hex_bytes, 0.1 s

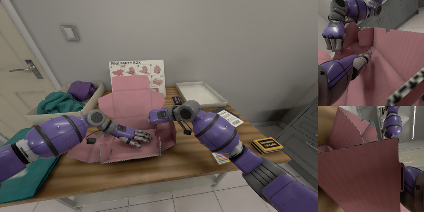R -21 392 410, -17 74 65, -98 -8 -17, 0, tips 17 38 105, 20 52 107, 6 45 63, -10 43 56. L -147 481 322, 6 100 3, -99 6 -13, 30, tips 56 -104 74, 27 -143 97, 4 -155 100, -18 -145 97. Base. Camera 462, 0 59 81, 100 0 0

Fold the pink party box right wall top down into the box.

87F8067E17FF886814FFF8008008008057F47FA800800800800800800800800800800800800D78800800800800800800800800800800800800800800800
